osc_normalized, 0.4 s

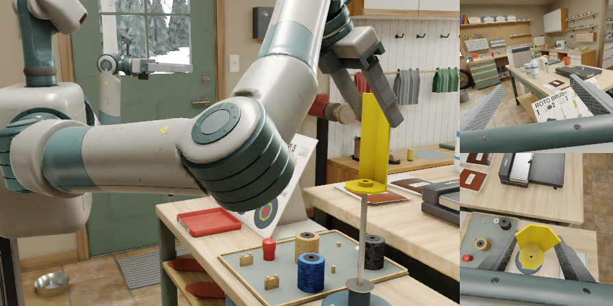R 652 -315 391, 57 13 -81, 23 -97 1, 71. L 418 523 441, 96 -28 -7, -28 -96 2, 128. Base. Camera 237 -1045 511, 20 95 -22, 98 -21 -1

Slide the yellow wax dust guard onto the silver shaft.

[-0.002, -0.003, -0.118, 0.000, 0.000, 0.000, 0.05, 0.000, 0.000, 0.000, 0.000, 0.000, 0.000, -1.00, 0.000, 0.000, 0.000]
